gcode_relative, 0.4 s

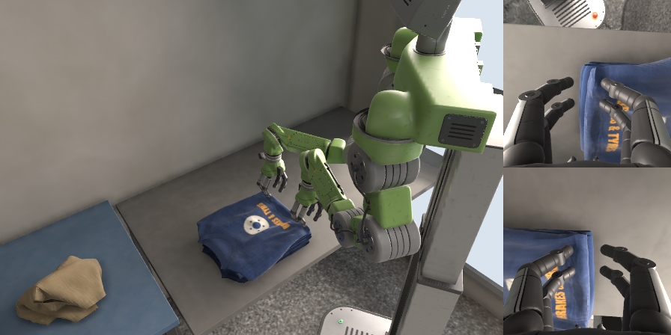R 488 -199 105, 4 6 -100, -53 -85 -7, 39, tips 19 -27 147, 18 27 147, -18 27 147, -18 -27 147. L 313 -89 104, 4 6 -100, 53 85 7, 39, tips 18 27 147, 18 -27 147, -18 -27 147, -18 27 147. Base. Camera 63 884 1106, 34 -72 -60, -92 -38 -6

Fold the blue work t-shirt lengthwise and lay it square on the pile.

T1 G91 G1 X8.2 Y11.4 Z43.9 A-0.9 B0.4 C0.0 S39.5
T2 G91 G1 X6.9 Y11.9 Z43.1 A-1.0 B0.7 C-0.1 S38.6
